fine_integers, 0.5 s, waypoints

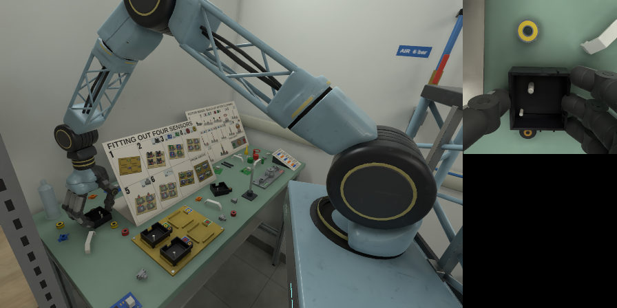R 769 -168 33, -6 4 -100, 38 92 2, 52, tips 0 -41 176, 30 38 178, 0 34 178, -30 39 178. Base. Camera 250 362 584, 12 -89 -43, -98 -17 8
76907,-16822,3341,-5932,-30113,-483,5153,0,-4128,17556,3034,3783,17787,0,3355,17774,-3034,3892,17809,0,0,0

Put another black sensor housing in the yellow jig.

76325,-15845,7472,-5934,-30110,-474,3653,0,-2157,17072,3034,2608,17587,0,2415,17583,-3034,2710,17613,3,0,1
